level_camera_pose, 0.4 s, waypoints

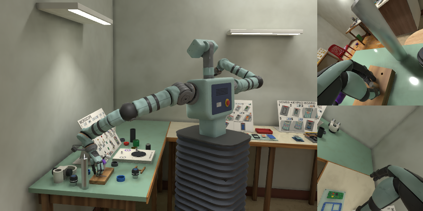R 415 206 2131, 0 100 0, -78 0 63, 81, tips 13 -10 103, 18 89 104, 3 90 105. L -309 593 1303, 0 100 0, -80 0 60, 15, tips 12 -26 105, 20 -54 105, 6 -54 105. Base. Camera 631, 0 17 98, 100 -2 0
R604552783500600500422500563081t500500500i500500500m500500500 L423648576500600500420500560015t500500500i500500500m500500500 B500500500

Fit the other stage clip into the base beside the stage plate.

L423648576500600500420500560000t500494500i500508500m500505500
